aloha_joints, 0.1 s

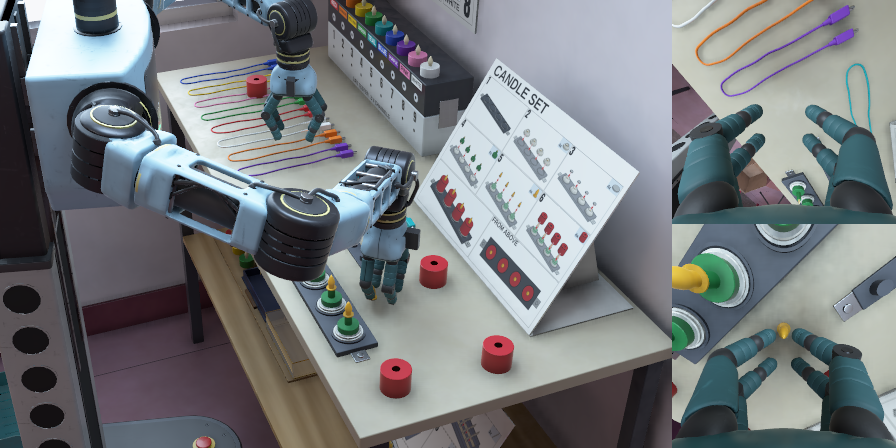R joints 78 39 -96 99 78 -78 -1, 460 -136 24, 0 0 -100, 45 89 0, 16, tips 18 -16 131, 19 16 131, -19 16 131, -19 -16 131. L joints 80 75 -87 132 -96 87 44, 358 255 111, 0 0 -100, 97 -23 0, 44, tips 19 30 131, 19 -30 131, -19 -30 131, -19 30 131. Torso joints 678. Base. Camera 207 -1400 1015, 11 82 -56, 99 -14 0
[1.401, 1.312, -1.516, 2.304, -1.677, 1.517, 0.764, 0.39, 0.019, 0.030, 0.131, 0.019, -0.030, 0.131, -0.019, -0.030, 0.131, -0.019, 0.030, 0.131, 1.358, 0.674, -1.680, 1.728, 1.366, -1.361, -0.016, 0.14, 0.018, -0.016, 0.131, 0.019, 0.016, 0.131, -0.019, 0.016, 0.131, -0.019, -0.016, 0.131, 0.678, 0.000, 0.000, 0.000]

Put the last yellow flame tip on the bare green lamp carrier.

[1.401, 1.312, -1.516, 2.304, -1.677, 1.517, 0.764, 0.39, 0.019, 0.029, 0.131, 0.019, -0.030, 0.131, -0.019, -0.030, 0.131, -0.019, 0.030, 0.131, 1.344, 0.671, -1.686, 1.720, 1.352, -1.346, -0.017, 0.06, 0.018, -0.011, 0.131, 0.019, 0.012, 0.131, -0.019, 0.012, 0.131, -0.019, -0.012, 0.131, 0.678, 0.000, 0.000, 0.000]
